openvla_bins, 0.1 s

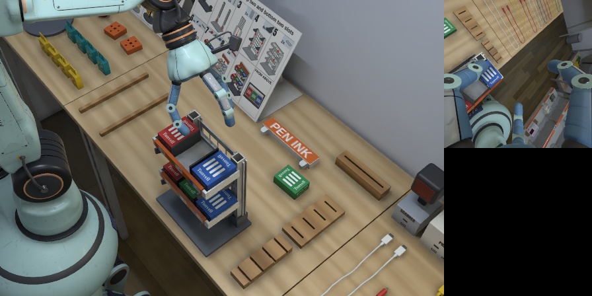R -16 -59 1016, 38 87 31, -47 46 -75, 105, tips 0 -61 146, 52 30 147, -52 31 147. Base. Camera 2062, -1 -62 -79

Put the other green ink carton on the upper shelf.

130 129 130 128 126 130 188 128 128 128 128 128 128 128 128 128 128 128 128
